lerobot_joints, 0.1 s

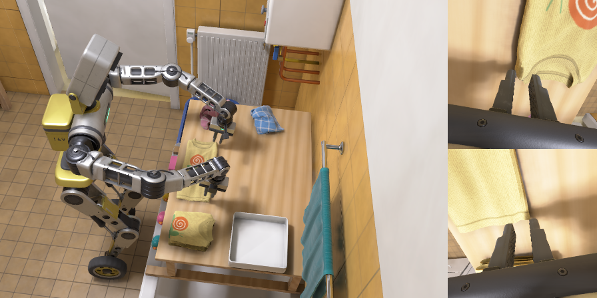R joints 94 25 -113 63 -69 81 -48, 524 -176 878, -19 2 -98, 97 -13 -19, 20. L joints 90 10 -110 44 -70 86 -66, 555 122 878, -19 2 -98, -97 14 19, 20. Torso joints 400. Base. Camera 529 -1216 2484, 3 62 -78, 100 1 4
{"right_j1.pos": 93.8, "right_j2.pos": 24.5, "right_j3.pos": -112.9, "right_j4.pos": 63.4, "right_j5.pos": -69.4, "right_j6.pos": 80.6, "right_j7.pos": -47.9, "right_grip.pos": 18, "left_j1.pos": 90.0, "left_j2.pos": 9.7, "left_j3.pos": -110.0, "left_j4.pos": 44.2, "left_j5.pos": -70.5, "left_j6.pos": 85.8, "left_j7.pos": -66.0, "left_grip.pos": 18, "t1.pos": 400.2, "forward.pos": 0.0, "left.pos": 0.0, "turn_left.pos": 0.0}

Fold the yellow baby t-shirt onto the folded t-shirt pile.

{"right_j1.pos": 97.7, "right_j2.pos": 27.6, "right_j3.pos": -113.5, "right_j4.pos": 71.3, "right_j5.pos": -71.7, "right_j6.pos": 77.4, "right_j7.pos": -37.1, "right_grip.pos": 18, "left_j1.pos": 94.5, "left_j2.pos": 15.4, "left_j3.pos": -110.6, "left_j4.pos": 57.7, "left_j5.pos": -72.5, "left_j6.pos": 81.2, "left_j7.pos": -64.8, "left_grip.pos": 18, "t1.pos": 400.4, "forward.pos": 0.0, "left.pos": 0.0, "turn_left.pos": 0.0}
